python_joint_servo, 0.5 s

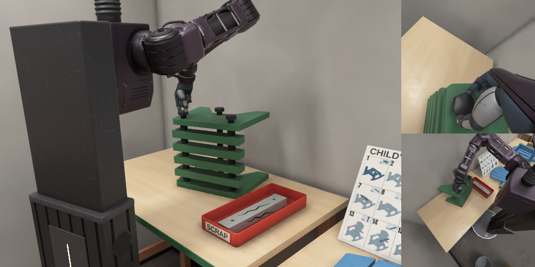R joints 111 17 -122 111 84 -42 42, 425 39 1042, -15 -21 -97, 58 78 -26, 19, tips 8 17 104, 14 61 105, 5 36 59, -8 34 53, -17 33 47. Torso joints 761. Base. Camera -625 -671 1290, 83 50 -26, 51 -86 -4
arm.servo_j([1.935, 0.304, -2.134, 1.941, 1.470, -0.735, 0.741])
arm.gripper.move(0.019)
arm.move_thumb(0.008, 0.017, 0.104)
arm.move_index(0.014, 0.061, 0.105)
arm.move_middle(0.005, 0.036, 0.059)
arm.move_ring(-0.008, 0.034, 0.053)
arm.move_little(-0.017, 0.033, 0.047)
torso.move(0.761)
base.move(0.000, 0.000, 0.000)

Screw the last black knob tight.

arm.servo_j([1.931, 0.306, -2.131, 1.942, 1.466, -0.735, 0.733])
arm.gripper.move(0.004)
arm.move_thumb(0.018, 0.031, 0.101)
arm.move_index(0.014, 0.049, 0.102)
arm.move_middle(0.005, 0.036, 0.054)
arm.move_ring(-0.008, 0.034, 0.050)
arm.move_little(-0.018, 0.034, 0.044)
